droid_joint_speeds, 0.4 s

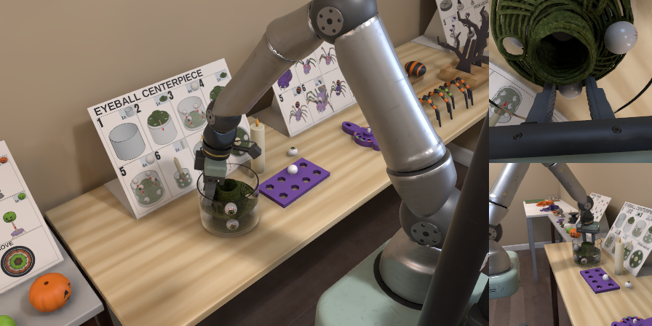R joints -16 27 -1 115 19 29 124, 511 161 84, 14 19 -97, -81 58 0, 35. Torso joints 508. Base. Camera -196 608 788, 63 -50 -60, -64 -76 -4

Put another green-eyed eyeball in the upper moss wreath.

[-0.01, -0.14, -0.04, 0.02, -0.03, 0.13, 0.02, 0.68, 0.000, 0.000, 0.000, 0.000]
